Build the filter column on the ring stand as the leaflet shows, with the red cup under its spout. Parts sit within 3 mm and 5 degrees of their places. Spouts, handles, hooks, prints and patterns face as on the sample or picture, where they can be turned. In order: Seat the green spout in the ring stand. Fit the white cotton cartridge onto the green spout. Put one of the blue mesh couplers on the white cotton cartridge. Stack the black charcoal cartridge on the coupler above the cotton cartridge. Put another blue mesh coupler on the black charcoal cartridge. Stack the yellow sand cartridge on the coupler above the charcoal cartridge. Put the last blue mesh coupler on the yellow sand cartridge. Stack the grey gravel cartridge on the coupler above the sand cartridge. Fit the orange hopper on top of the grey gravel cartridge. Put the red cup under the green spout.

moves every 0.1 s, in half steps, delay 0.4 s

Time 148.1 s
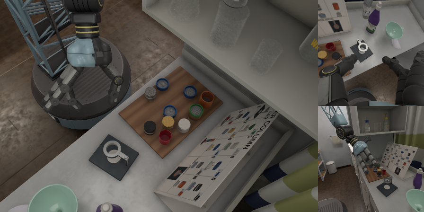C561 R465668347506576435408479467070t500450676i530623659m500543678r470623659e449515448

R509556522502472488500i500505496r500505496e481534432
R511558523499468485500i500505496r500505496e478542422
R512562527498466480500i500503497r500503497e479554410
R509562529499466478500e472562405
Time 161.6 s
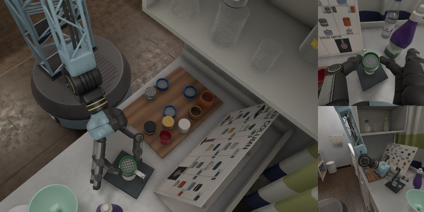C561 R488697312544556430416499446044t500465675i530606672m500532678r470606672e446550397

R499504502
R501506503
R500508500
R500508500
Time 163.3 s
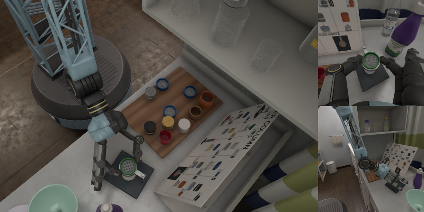C561 R488701312544556430416499446044t500465675i530606672m500533678r470606672e446553395

Rt500495500i500501500m500505500r500501500
Rt500491500i500509494m500508500r500509494
Rt500493500i500512491m500507500r500512491
Ri500509493m500504500r500509493
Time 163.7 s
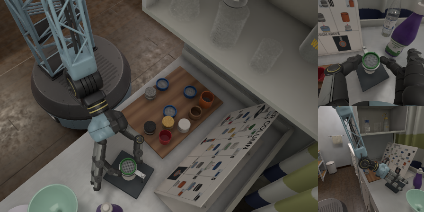C561 R488701312544556430416499446048t500463676i530607671m500535678r470607671e446553395

R500498500m500501500
R500490500i500511491r500511491
R501478503i500511491r500511491
R504456506500496500500i500511491r500511491
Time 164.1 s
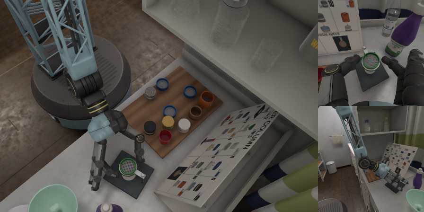C561 R488701312544556430416499446061t500457676i530611668m500541678r470611668e446553395

R512442513500490500500
R523452525501482503500
R536470536501472504500i500501499r500501499
R543486541503466503500
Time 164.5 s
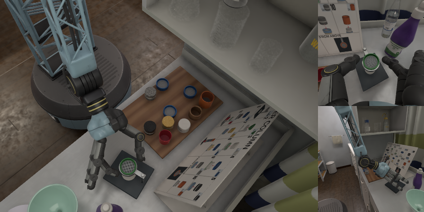C561 R488698312544556430416499446063t500456676i530621660m500542678r470621660e446551397

R544494543503464503500e471494498
R545498546503462503500e476498496
R549500547503462503500i500502498r500502498e475500493
R547500546503462503500e474504491
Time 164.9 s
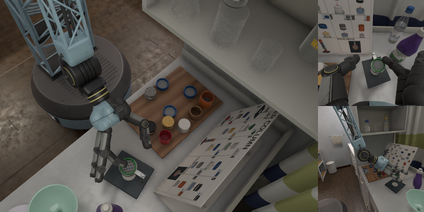C561 R495689318553558438426497433063t500456676i530624658m500542678r470624658e440543402

R548502544503462503500e474506489
R550506545503462503500e480512485
R548512544503462503500
R547524546502462505500
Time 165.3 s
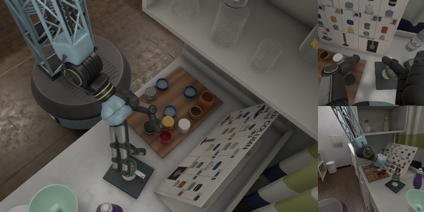C561 R504688327565560453444497417063t500456676i530623659m500542678r470623659e435542402

R547534546502464505500
R548542544503464503500
R545548541503466503500
R537546532503472503500r500503497
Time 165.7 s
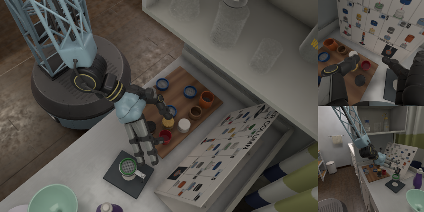C561 R516690339574563477472497404063t500456676i530623659m500542678r470623659e432544399

R527538524501480503500
R517524517502488501500
R509512510502494501500
hold
